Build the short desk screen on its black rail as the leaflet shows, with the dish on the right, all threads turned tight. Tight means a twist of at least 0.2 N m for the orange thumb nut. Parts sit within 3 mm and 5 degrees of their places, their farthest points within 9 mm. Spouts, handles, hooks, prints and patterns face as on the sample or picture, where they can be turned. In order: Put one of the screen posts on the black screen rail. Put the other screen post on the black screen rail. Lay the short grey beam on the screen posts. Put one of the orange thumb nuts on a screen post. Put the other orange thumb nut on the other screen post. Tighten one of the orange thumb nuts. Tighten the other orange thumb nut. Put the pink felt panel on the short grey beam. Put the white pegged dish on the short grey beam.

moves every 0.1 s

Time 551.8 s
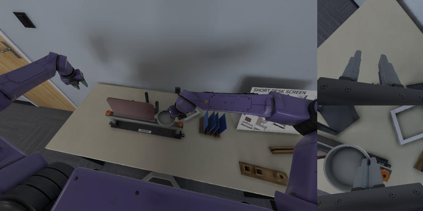C552 R524628333489595531595500532005e606557284 L382618384486594531590500543039e380557284

R499506500
R500507500
R500507500
R500508500
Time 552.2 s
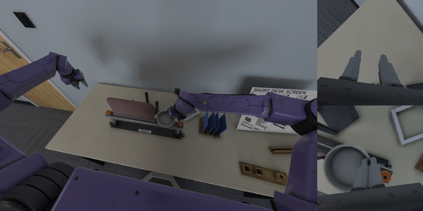C552 R524630334489595531595500532005e605558285 L382618384486594531590499543039e380557284

R500508500
R500508500
R500507500
R500507500
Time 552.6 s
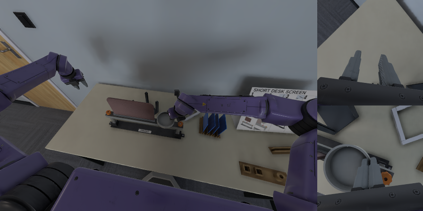C552 R524632334489595531595500532005e605559285 L382618384486594531590499543039e380557284

R500507499
R500508499
R500507499
hold
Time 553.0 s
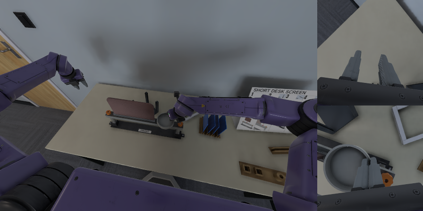C552 R524635334489595531595500532005e605560286 L382618384486594531590499543039e380557284

hold
hold
hold
R500501500500500500515
R500500500
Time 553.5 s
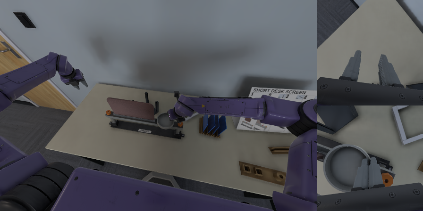C552 R524635334489594531595500532007e605560286 L382618384486594531590499543039e380557284

hold
hold
hold
hold
hold
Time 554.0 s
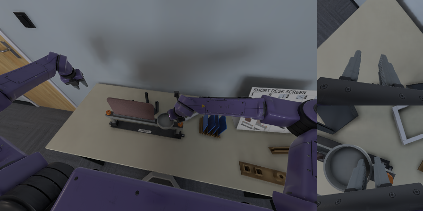C552 R524635334489594531595500532020e605560286 L382618384486594531590499543039e380557284

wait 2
R501488499
R501475497
R504459489
R508450479
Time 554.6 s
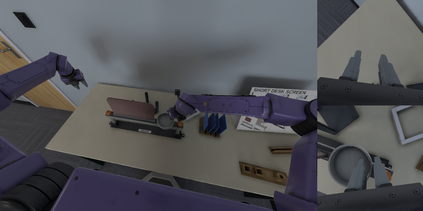C552 R525629333489594531595500532020e606557284 L382618384486594531590500543039e380557284

R511445470
R514446465499500500540
R513454468
R510465475
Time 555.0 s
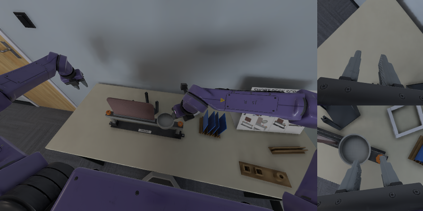C552 R528612324489594531595501532056e612549276 L382618384486594531590499543039e380557284

R506479484
R503489492500500499500
hold
hold
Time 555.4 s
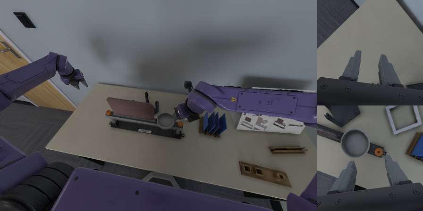C552 R529607320489594531595500532060e614547273 L382618384486594531590499543039e380557284

hold
hold
hold
hold
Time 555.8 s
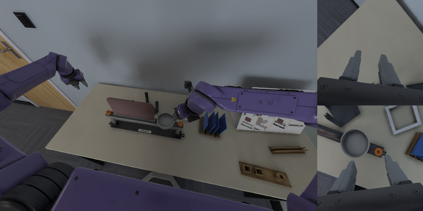C552 R530607320489594531595500532060e614547273 L382618384486594531590499543039e380557284

hold
hold
hold
hold
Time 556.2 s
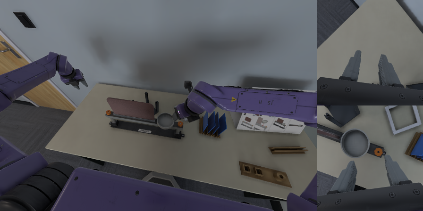C552 R530607320489594531595500532060e614547273 L382618384486594531590499543039e380557284

done
